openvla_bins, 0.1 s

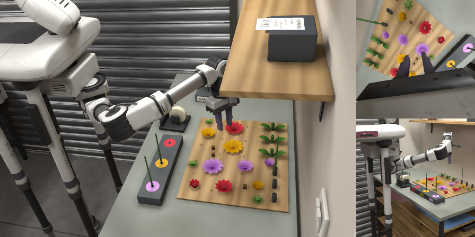R 165 22 1199, 15 85 51, -83 39 -39, 30. Base. Camera 997, -10 -80 -60

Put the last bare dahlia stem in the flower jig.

146 128 125 127 116 121 70 128 128 128
